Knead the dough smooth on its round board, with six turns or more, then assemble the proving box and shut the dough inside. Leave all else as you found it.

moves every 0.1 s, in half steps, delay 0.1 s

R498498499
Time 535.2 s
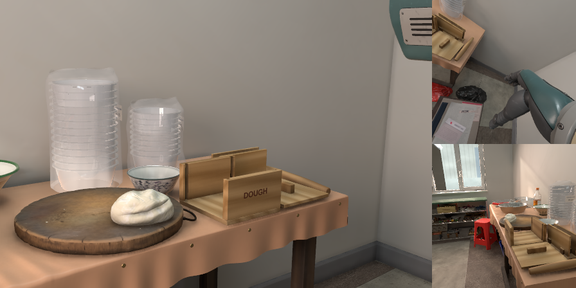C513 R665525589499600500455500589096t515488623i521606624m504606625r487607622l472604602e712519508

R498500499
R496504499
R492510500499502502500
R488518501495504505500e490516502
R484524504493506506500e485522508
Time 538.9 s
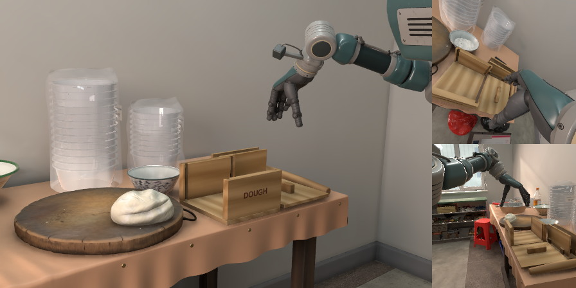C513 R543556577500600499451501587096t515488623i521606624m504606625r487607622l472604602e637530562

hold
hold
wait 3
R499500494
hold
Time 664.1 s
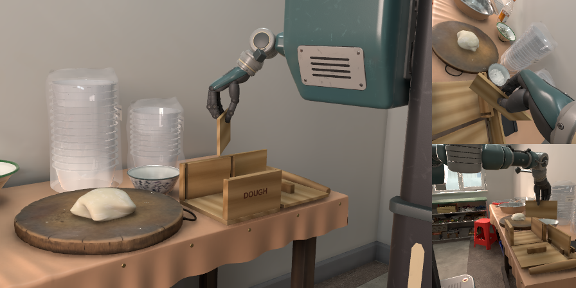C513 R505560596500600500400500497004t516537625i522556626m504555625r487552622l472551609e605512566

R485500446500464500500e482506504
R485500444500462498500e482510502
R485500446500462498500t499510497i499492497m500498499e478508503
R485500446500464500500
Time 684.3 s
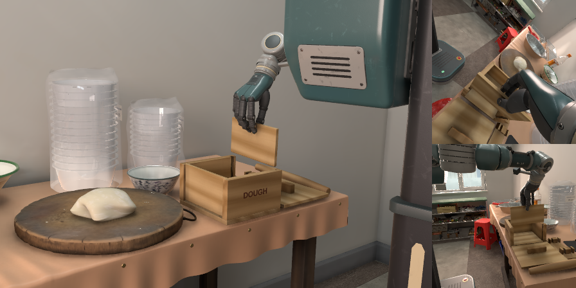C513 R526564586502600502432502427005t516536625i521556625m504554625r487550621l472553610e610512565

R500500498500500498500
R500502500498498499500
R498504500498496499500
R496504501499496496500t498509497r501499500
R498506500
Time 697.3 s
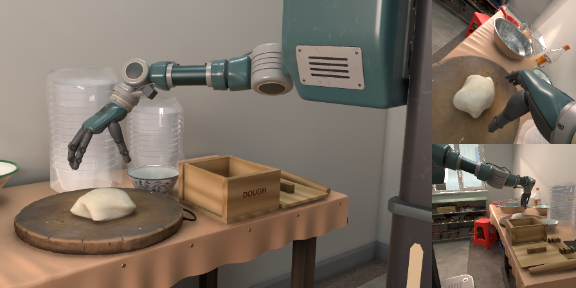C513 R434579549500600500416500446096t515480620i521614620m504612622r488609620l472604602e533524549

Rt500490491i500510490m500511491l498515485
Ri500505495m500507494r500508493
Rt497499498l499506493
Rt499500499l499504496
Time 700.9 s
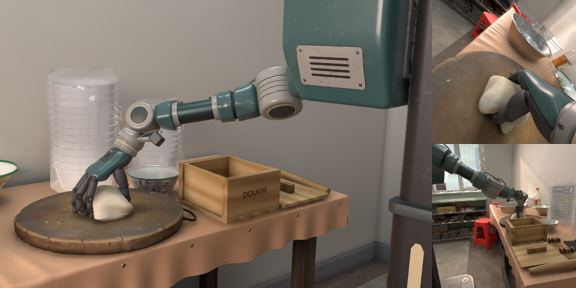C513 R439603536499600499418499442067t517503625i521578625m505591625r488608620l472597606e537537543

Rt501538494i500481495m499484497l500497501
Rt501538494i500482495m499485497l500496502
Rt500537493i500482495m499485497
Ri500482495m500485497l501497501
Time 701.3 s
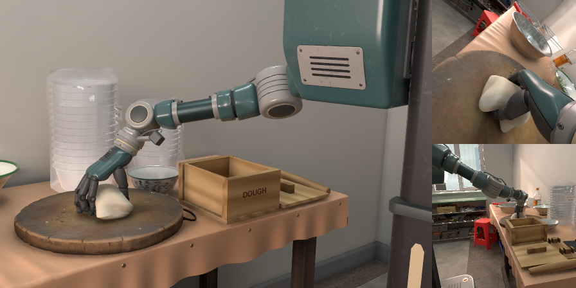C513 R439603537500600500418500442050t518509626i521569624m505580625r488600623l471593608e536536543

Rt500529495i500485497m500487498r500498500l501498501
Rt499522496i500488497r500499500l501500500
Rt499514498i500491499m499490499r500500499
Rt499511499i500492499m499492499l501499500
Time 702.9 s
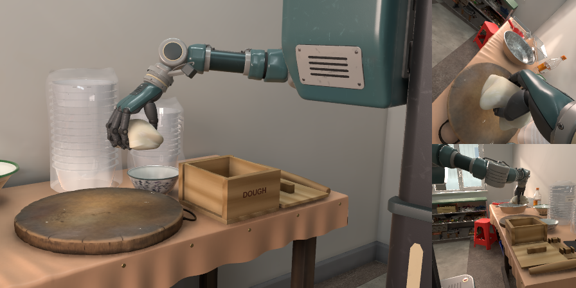C513 R461565548499600500420499440037t519519624i521567624m504574625r488589622l471587609e564522565

R597500547500496498500t498516498i499491499m500493499r500496500l501497500e586492517
R597500547t498510499i499499500m500497499r500491500l501496500
R595498547500498500500t497502500i500509500m500503499r500490500l501495500
R597498547502496500500t497505500r500488500l501493501
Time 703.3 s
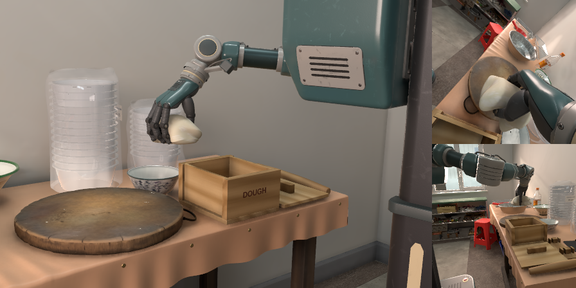C513 R482565559500600499421499438045t518512625i520569625m504574626r488587622l471586609e583520567

R597498547t497507500i501507500m499502499r500489499l502493500
R595498547t498509500i500497500m500497499r500499499
R584498542500498498500t499524497i500488498m500492498r500497499l502498500
R569498531t500539492i500479496m500488497r500496499l502496500
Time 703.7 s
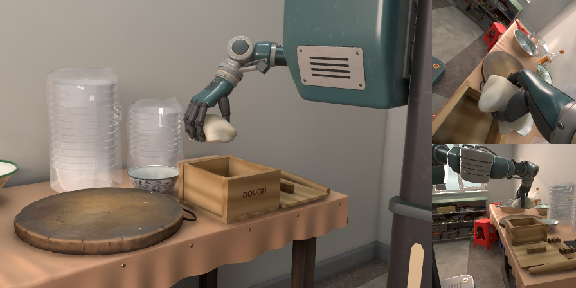C513 R500566569499600500422499437057t517507625i521577625m504579626r487584622l471582609e597518567

R541498517500498500500t501546488i500478495m500486497
R515496505m500487497l502496501
Rt499531491i499485496l502496501
Rt498520495i499489498m500491498l502496501
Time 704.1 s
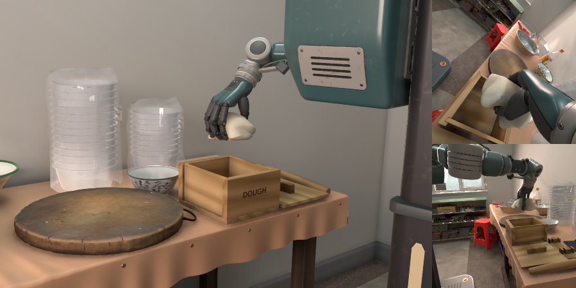C513 R510566574499600499423499436033t519522623i521567624m504573625r487584622l471583609e604516565

Rt497512498i500493499m500494499r500498500l502498500
R501496498502500500500t497508499i500494500m500495499l502499500
Rt497507500i501496500r500499500
Rt497508500i500496500m500496499r500499500
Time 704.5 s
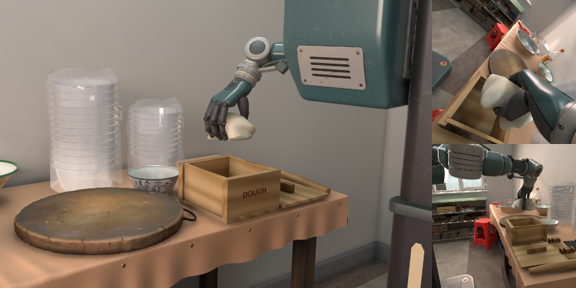C513 R510566574500600499423499436041t518515624i521569625m504573626r487584622l471584609e604516565

Rt498509499i500496499r500499500
Rt498510499i500497499r500499500
Rt498510499r500500499
R499494496i500497500
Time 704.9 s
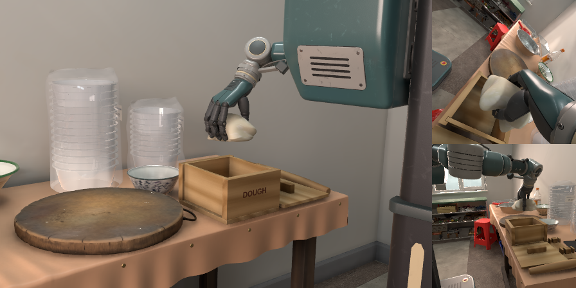C513 R510566574500600499423499436048t517509624i521570625m504574626r487585622l471584609e604516565

R499498496t498515499i500495500r500499500e499494502
R503514493t498519498i500493499m500493498
R504530493
R504550493t499517499r500499500
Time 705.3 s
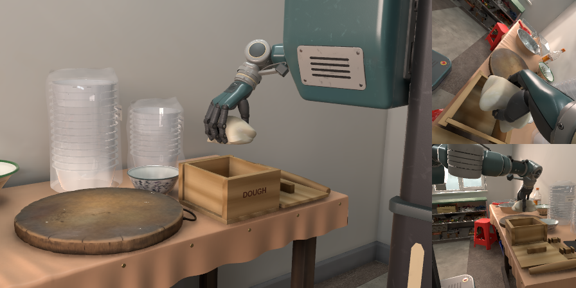C513 R510569574500600499423499436047t517510624i521569626m504574626r487586622l471584609e604515566

R503562495t498514499i500495499m500494498
R503568495t498512500i500498500m500497499r500497500l502497500
R501568496t498509500i500503500m500500499r500493500l502495500
R501570498t498508500i500506500m500502499r500490500
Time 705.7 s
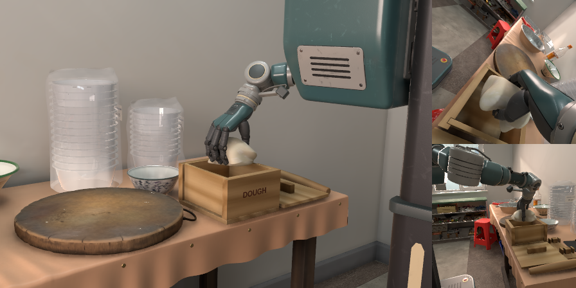C513 R511584573500600499423499436048t517509625i521570626m504574626r487586622l471584609e604520564

R501568498t498504500i500497500m500497499r500498500
R501564498502500500500t499514499i500490499m500493499r500499500l501497500
R500556498t500528496i500482497m501489498r500497499e484520494
R501544498t501544490i500478493m501486496l502496501e487512497
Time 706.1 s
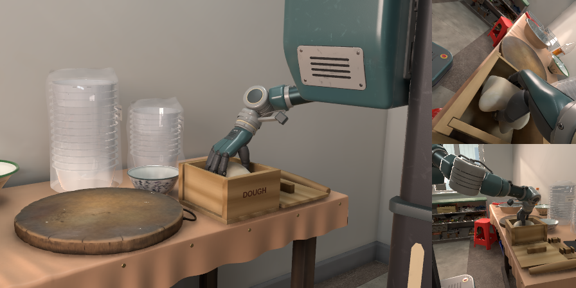C513 R511599573500600499423499436051t517507625i520571626m504575626r487585622l471582609e601527562

R500530498t501544489i500479493m501487496r500495499l502495501
R501522496t500534492i500483495l502496501
R499516496t499521496i500487498m500491498l502498500
R500506498t498513498i500491499m499493499r500498500
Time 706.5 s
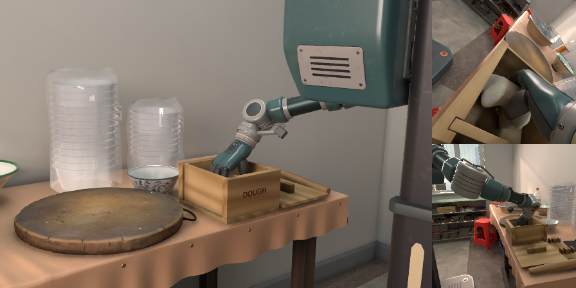C513 R511607573500600499423499436033t519520624i521565625m505570625r487583621l471582609e598530561

Rt497510499i500492499m499494499l502499500
R501496498t497509499i500493499r500499500
Rt498510499i500494499m500494499
Rt498510499i500494499m500495499r500499500
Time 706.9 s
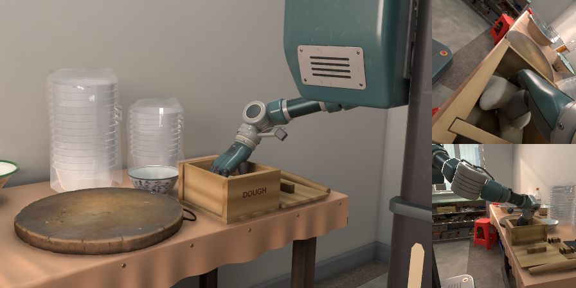C513 R511608573500600500423499436042t517511625i521566626m504570626r487583621l471583609e598531561

Rt498510499i500495499r500499500l501499500
R500494498t498510499
Ri500496499r500499500
R500494498t498511500
Rt498511500m500495498r500499500
Rr500499500
Rt498511500
R502494500t498508501i500501501m500500499r500502500l501501500
Rt498497501i500517502m500515501r500510501l501510498
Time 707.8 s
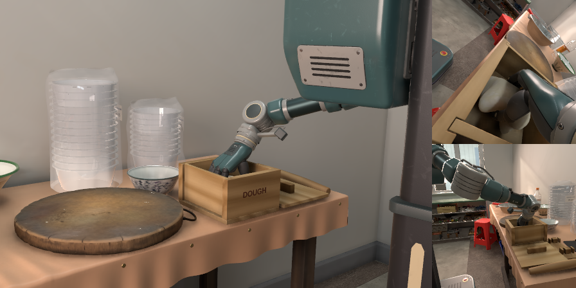C513 R511607573500600499423499436048t517506624i521566626m504571626r488584622l471583609e598530561

R502494500t498486500i500534500m500525501r500516500l501516496
R502494500t499484498i500530498m500528499r500518500l501516495
Rt499485497i500525495m500523497r500514499l501511495
R501498498t499491497i500510497m500512498r500507499l500506497
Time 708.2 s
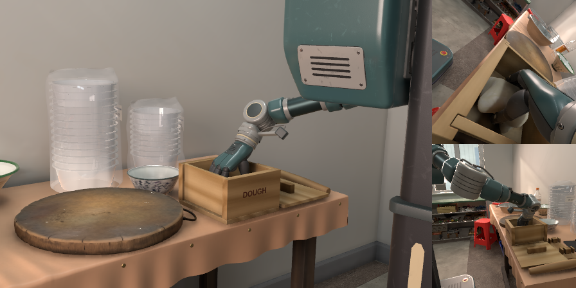C513 R511606574499600500423499436094t516491624i521599626m504599627r487603622l472601604e599530561

R504498499
Rt500501500
R502498500i500499500
R502498500
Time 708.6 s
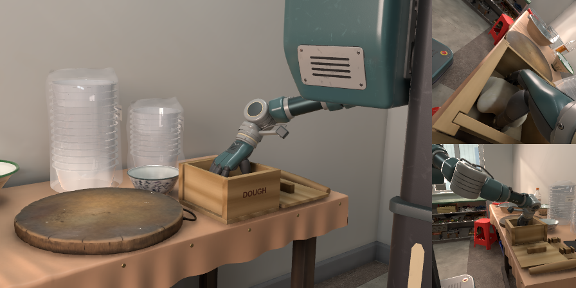C513 R512606574500600500423500436096t515485622i521606624m504606626r487607621l472604602e599530561

R502498500t500501501
R504498499
R504498499
hold
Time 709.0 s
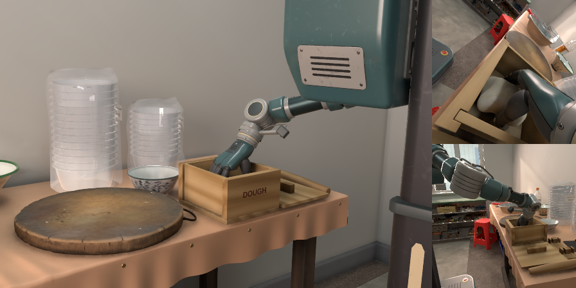C513 R512606575500600500423500436096t515487623i521605624m504606626r487607621l472604602e599530561

R502496500
R504496499
R502492500
R502486500
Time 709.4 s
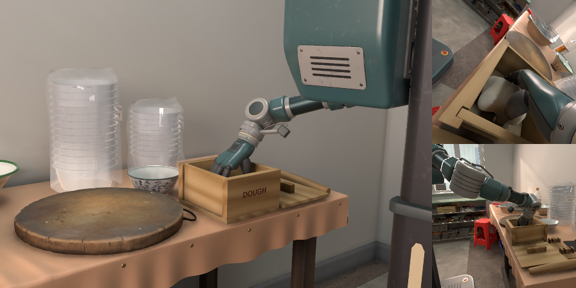C513 R513606575500600500423500436096t515489623i521605624m504606626r487607621l472604602e600529561

R500476498
R500468498t501498499
R500458498
R500448498
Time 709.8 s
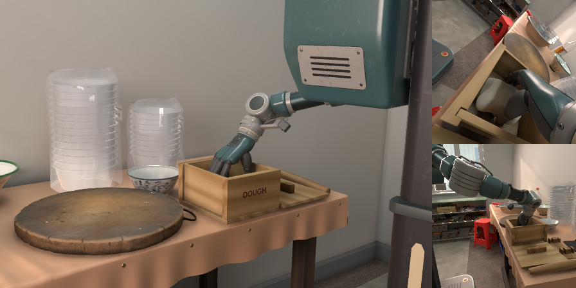C513 R513601575500600500423500436096t515489623i521605624m504606626r487607621l472604602e601528562

R500432498
R500412498
R500408498t499498499
R501424496t499498499
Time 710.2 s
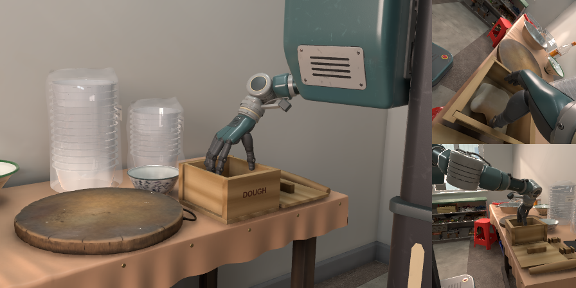C513 R513584575500600500423500436096t516488623i521605624m504606626r487607621l472604602e605520564

R499452496t499499500
R499480496t500500501
R500496498
hold
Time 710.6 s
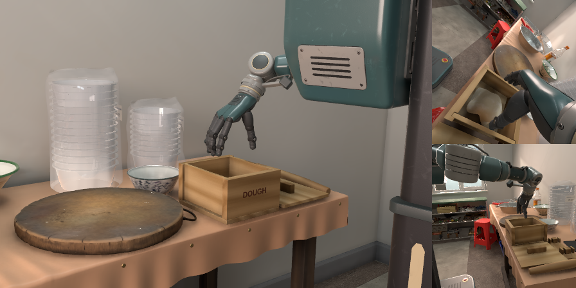C513 R513576575500600500423500436096t515486623i521605624m504606626r487607621l472604602e606518564

hold
hold
hold
R499502496e499494502
hold
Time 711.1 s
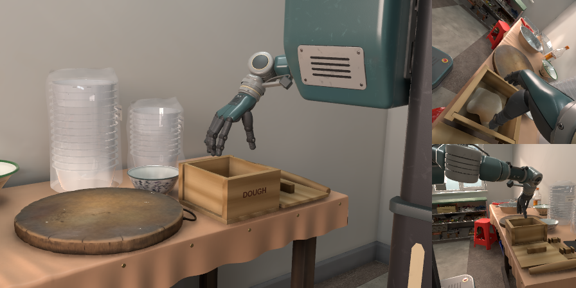C513 R513576575500600500423500436096t515487623i521605624m504606626r487607621l472604602e605518564

hold
hold
R520500514500498500500t500505502m500497500r500496500l500498501
R541500533500494500500t500511502i500494502m500491500r500490500l500493504
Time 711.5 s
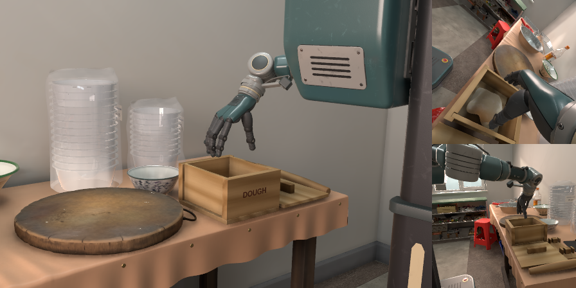C513 R513576575500600500423500436096t515487623i521605624m504606626r487607621l472604602e605517565

R559500550500492500500t500513501i500491501m500489499r500487500l501491505
R569500558500490500500t500512500i500492501m500489500r500488500l500490505
R574502562500490500500t500510500i500491500m500488500r500487500l500490503
R573504563500490500500t500511500i500489500m500488500r500487500l500490502
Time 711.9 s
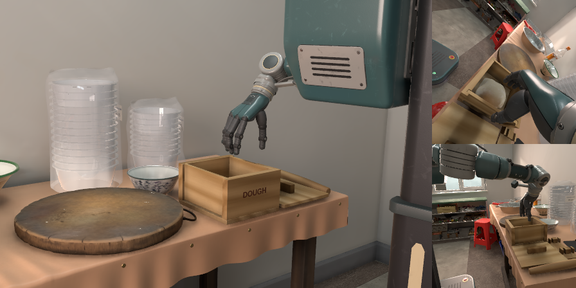C513 R524577586500600500427500432081t515501625i521597625m504595625r487594621l472595607e609516564

R570512560500490500500t500513500i500488500m500488500r500488500l500489500
R566526554501492498500t500511500i500488500m500488500r500488500l500493499
R554544545501496498500t500510500i500488500m500488500r500495500
R541558533500498500500t500502500i500488500m500495500r500495500
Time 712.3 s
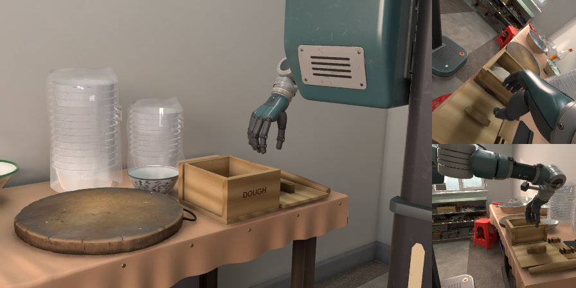C513 R540580600500600499432499427053t515515625i521584625m504581625r487579621l473579610e610516564

R525556521500498500500t500502500i500495500m500496500r500497500l500496500e474518502
R517546510t500499500i500500499m500499500
R507524504t500510498i500497499m500496499
Rt500502500i500498500m500499500
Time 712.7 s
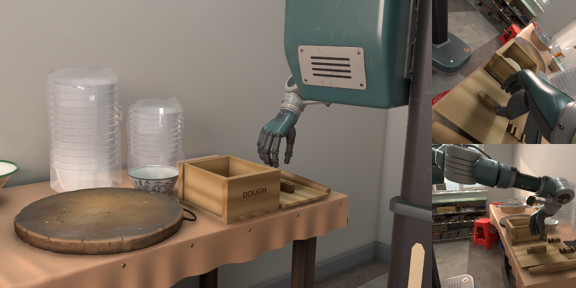C513 R546593606499600499433499426041t515518625i521575625m504573625r488573621l473575609e605520564

Rt500509498i500496500m500497499
Rt501518496i500491499m501495499
Rt500498500i500500501m500501500
Ri500502501
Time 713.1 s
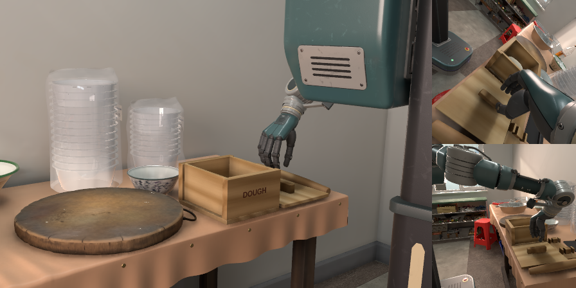C513 R546593606500600499433499426027t515528623i521570625m504570624r488573621l473575609e605520564

R503510495t499490502i500503501m500502501r500498500l500498500
R504532493
R506544490
R504540493m500499500
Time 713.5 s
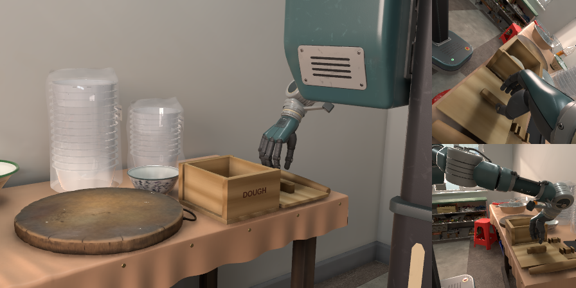C513 R547598605500600499433499426033t515523624i521571626m504571625r488571621l473573609e604523563

R501536496
R499532496
R499522496
R501508498
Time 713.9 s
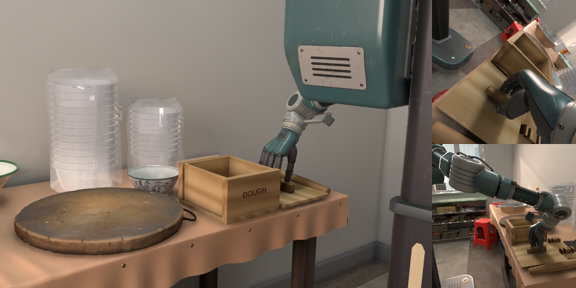C513 R547606605500600499433499426033t515523624i521571626m504570625r488571621l473573609e601526562

hold
hold
R499498496t500504500i500494500m500495500r500495500l500495500
hold
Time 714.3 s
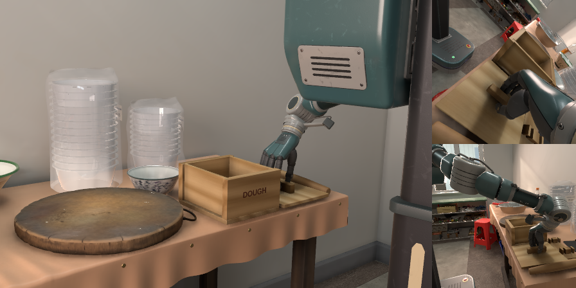C513 R547606605500600499433499426031t515524624i521570626m504570625r488570621l473572609e600526562

Ri500494500m500495500r500495500l500495500
Rt500503500i500494500m500495500r500495500l500495500
Rt500503500i500494500m500495500r500495500l500495500
Ri500499499m500495500r500495500l500495500
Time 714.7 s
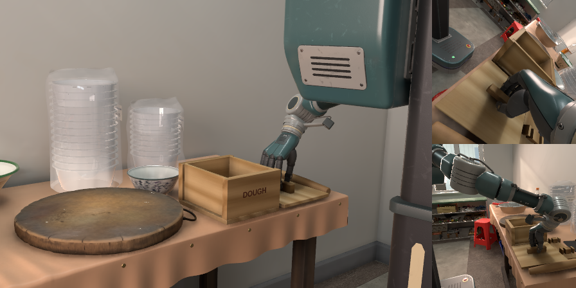C513 R547606605500600499433499426020t515528624i521562626m504563625r488563621l472565609e600526562

Rt500503500i500501499m500495500r500495500l500494500
Rt500499500m500495500r500495500l500495500
Rm500495500r500495500l500494500
Rt500504499i500499500m500499499r500497500l500498500
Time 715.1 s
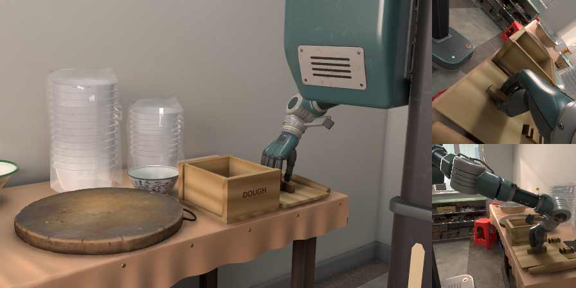C513 R547606605500600499433499426018t515529624i521563625m504559626r488558622l472559609e600526562

Rt501512497i500496499m500499498
Rt501518495i500492498m500498498
Rm500496498r500498499
Ri499492498m500495498r500497499
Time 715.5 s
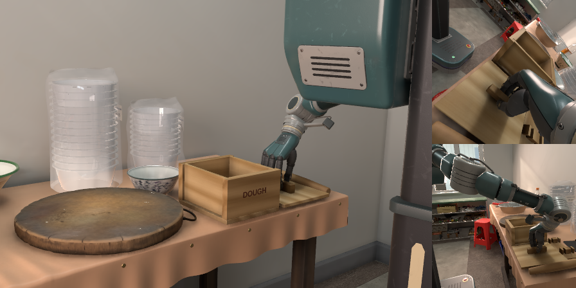C513 R547606605500600499433499426014t516532624i521562625m504559625r487557622l472558609e600526562

Rm500494498l500499500
Rt501515496
hold
Rm501495498
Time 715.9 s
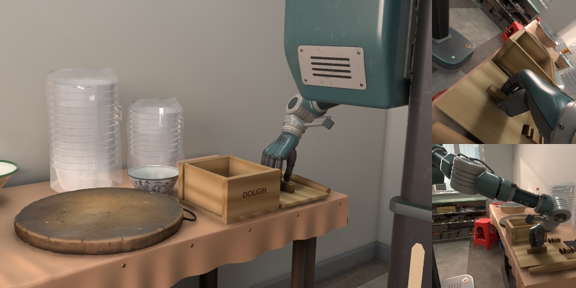C513 R547606605500600499433499426014t516532624i520561625m503558625r487556621l472557609e600526562

hold
hold
R501496498
hold
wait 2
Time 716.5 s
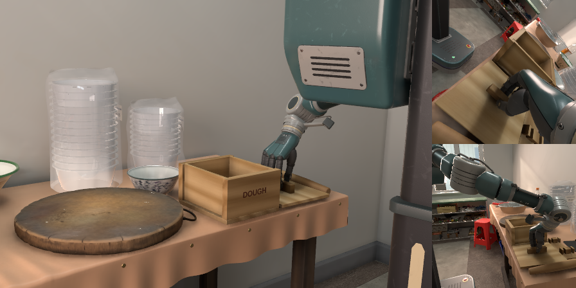C513 R547606605500600499433499426014t516532624i520561625m504559625r487556621l472557609e600526562

R497496495502496500500t499515495
R494494493502494500500
R494488493500494500500
R497480495500496500500
R499468496
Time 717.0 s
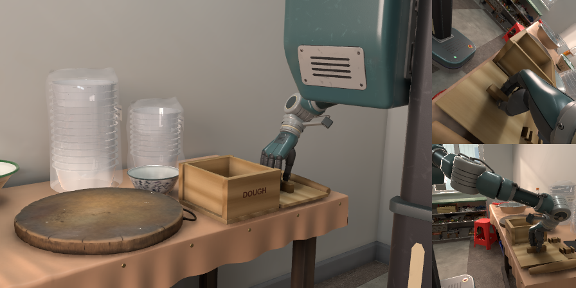C513 R546605605500600500436500424014t516532624i520562625m504559625r487555621l472557609e600526563

R501456498
R506440501
R509424504
R512410507e521460509
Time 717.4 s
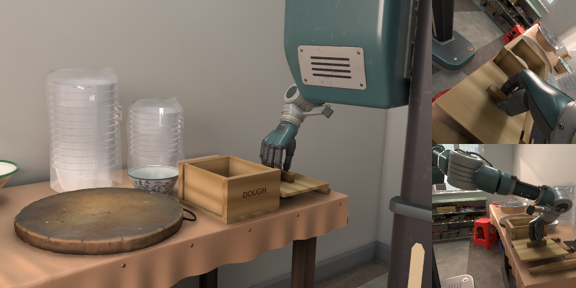C513 R547597605500600500436500423014t516532624i520562625m504559625r487556621l472557609e604522563

R507404504e520458508
R492406492e516466506
R472418476e511476504
R447450457500498500500e500490502
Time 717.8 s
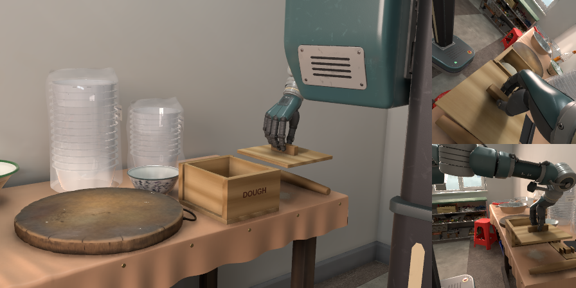C513 R547575605500600500436500423014t516532624i520562625m504559625r487556621l472557609e611512564

R427482443e485504506
R418500439
R417502437
R419502437500498500500
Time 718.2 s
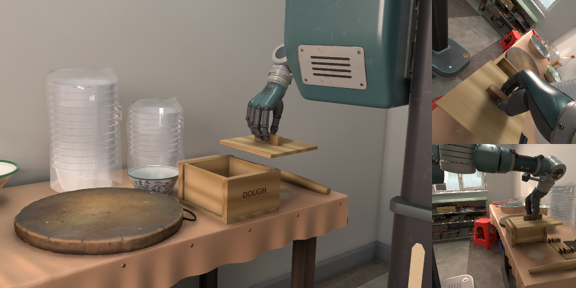C513 R533571595500600500437500422014t516532624i520562625m504559625r487556621l472557609e608513565

R422504438
R427508443t498514495i500491497
R434510448
R454514462e472512503
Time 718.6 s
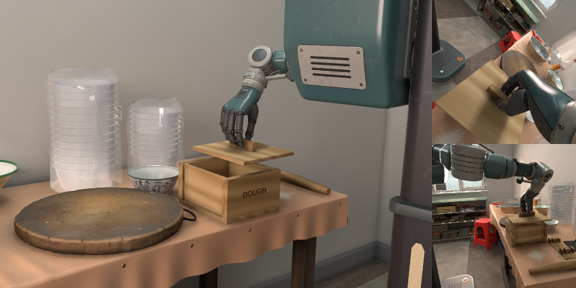C513 R517573582501600500438500422014t515532624i521561625m504559625r487556621l472557609e601517566

R474514475
R489508488
hold
hold
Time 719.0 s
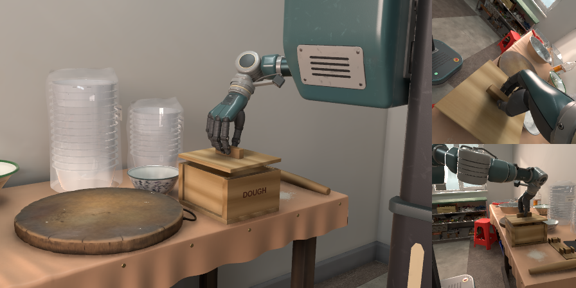C513 R510576576501600500438500422014t515531624i521561625m504559625r487556622l472557609e597520566

hold
R500498498
R500500498500502500500
R500504498500504500500
R501506498500506502500
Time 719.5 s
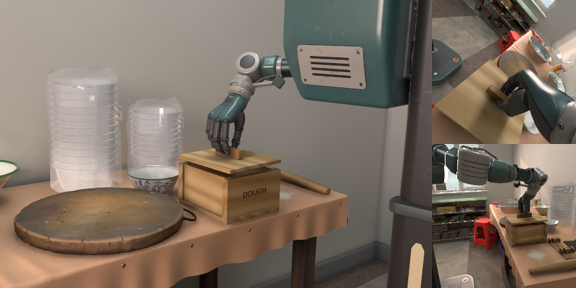C513 R509577576500600500436500423014t515531624i521561625m504559625r487556622l472557609e597520566

R501508498
R501508498500502500500
R500508498
R499508496
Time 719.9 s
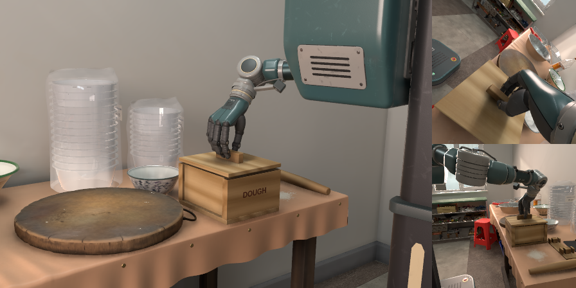C513 R510579577500600500435500424014t515531624i521561625m504559625r487556622l472557609e598521565

R499506496
R500504498
R501504498
hold
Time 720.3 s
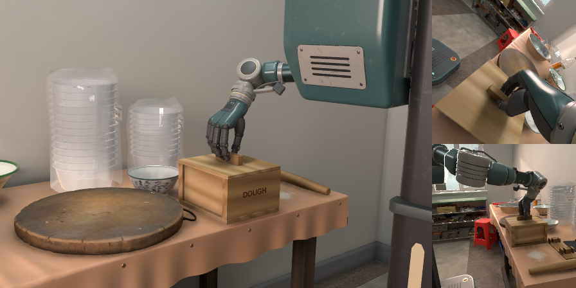C513 R509580577500600500435499424014t515531624i521561625m504558625r487556622l472557609e597521565

R501498498
hold
R500498498
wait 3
R501500496t500507498i500496499m500498499r500499499
Rt499500500i500499500m500499500r500499500
Rt500499500i500501500m500501500r500501500l500501500
R501498498t500499500i500502500m500502500r500502500l500502500
Rt500499500i500503500m500503500r500503500l500503500
Rt500498500i500503500m500503500r500504500l500504500
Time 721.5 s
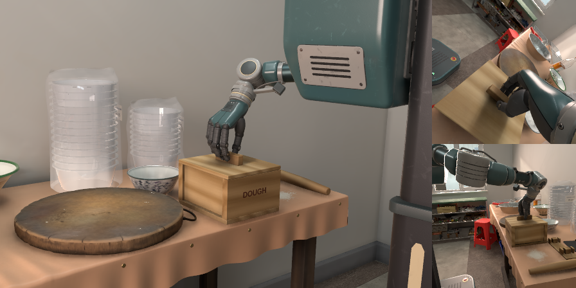C513 R510580577500600500435500424018t515529624i521563625m504560625r487557621l472558609e597521565

Rt500492500i500509500m500511500r500513500l501509500
Rt500487500i500514500m500515500r500518500l500518500
Rt500487500i500513500m500515500r501514500l498518500
Rm500510500r500511500l500513500
